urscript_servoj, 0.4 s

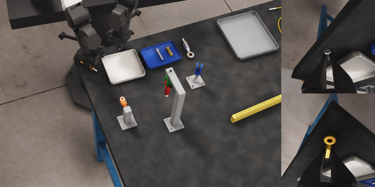R joints 19 31 91 37 85 -16, 477 -154 14, 31 20 -93, -59 81 -2, 15. L joints 40 36 83 40 89 -1, 414 -7 14, 27 -25 -93, 66 75 -2, 12. Camera 1540 -301 1452, -51 18 -84, 26 96 5
servoj([0.3290, 0.5357, 1.5960, 0.6450, 1.4789, -0.2879]) # right
rq_move(203) # right
servoj([0.7067, 0.6337, 1.4412, 0.6898, 1.5506, -0.0095]) # left
rq_move(216) # left

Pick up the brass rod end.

servoj([0.3290, 0.5297, 1.5960, 0.6450, 1.4788, -0.2878]) # right
rq_move(207) # right
servoj([0.7067, 0.6270, 1.4416, 0.6896, 1.5506, -0.0095]) # left
rq_move(180) # left
